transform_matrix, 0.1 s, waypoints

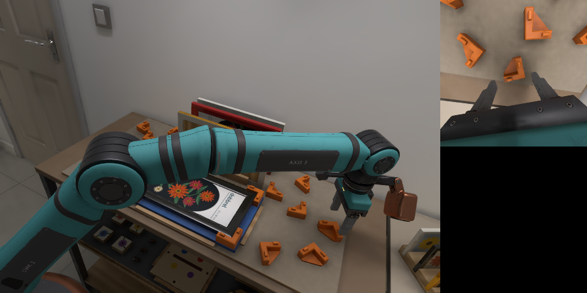R 603 -768 79, 1 0 -100, 93 36 1, 73. Camera -10 -648 645, 76 31 -57, 42 -90 8
matrix: -0.360 0.933 0.009 0.603 0.933 0.360 0.005 -0.768 0.001 0.010 -1.000 0.079; gripper: 0.073

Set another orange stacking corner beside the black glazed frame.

matrix: -0.359 0.933 0.008 0.607 0.933 0.359 0.004 -0.778 0.001 0.009 -1.000 0.066
